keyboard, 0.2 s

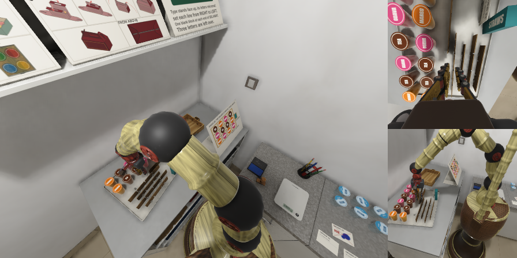R -315 789 331, 0 100 1, 91 0 -42, 15. Base. Camera 1747, 0 75 66, 100 0 0

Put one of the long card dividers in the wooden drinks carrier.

> a11 f8 s17 e4
